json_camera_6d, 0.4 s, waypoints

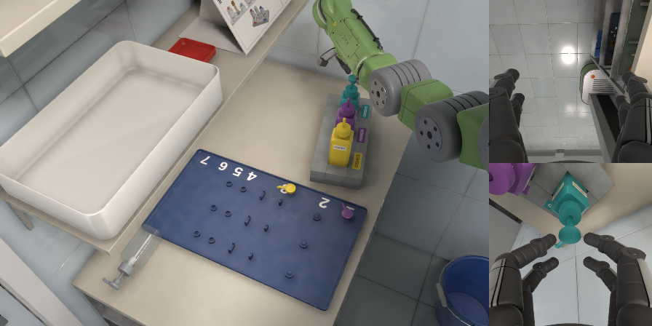R 322 -259 1279, 44 43 79, -42 -68 60, 34, tips 18 -25 146, 18 25 146, -18 26 146, -18 -25 147. L -202 454 721, 7 64 77, 51 -68 52, 126, tips 18 74 147, 18 -74 147, -18 -74 147, -18 74 147. Base. Camera 1873, -7 -64 -77
{"right": {"position": [0.322, -0.259, 1.279], "rotation": [-0.794, 0.596, 0.124, -0.416, -0.681, 0.603], "gripper": 0.034, "thumb": [0.018, -0.025, 0.146], "index": [0.018, 0.025, 0.146], "middle": [-0.018, 0.026, 0.146], "ring": [-0.018, -0.025, 0.147]}, "left": {"position": [-0.202, 0.454, 0.721], "rotation": [-0.859, -0.354, 0.369, 0.508, -0.684, 0.524], "gripper": 0.126, "thumb": [0.018, 0.074, 0.147], "index": [0.018, -0.074, 0.147], "middle": [-0.018, -0.074, 0.147], "ring": [-0.018, 0.074, 0.147]}, "base": [0.000, 0.000, 0.000]}

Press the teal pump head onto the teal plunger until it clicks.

{"right": {"position": [0.322, -0.255, 1.284], "rotation": [-0.793, 0.597, 0.124, -0.418, -0.680, 0.602], "gripper": 0.032, "thumb": [0.018, -0.023, 0.146], "index": [0.018, 0.023, 0.146], "middle": [-0.018, 0.024, 0.146], "ring": [-0.018, -0.022, 0.147]}, "left": {"position": [-0.202, 0.455, 0.721], "rotation": [-0.859, -0.355, 0.369, 0.507, -0.685, 0.523], "gripper": 0.126, "thumb": [0.018, 0.074, 0.147], "index": [0.018, -0.074, 0.147], "middle": [-0.018, -0.074, 0.147], "ring": [-0.018, 0.074, 0.147]}, "base": [0.000, 0.000, 0.000]}
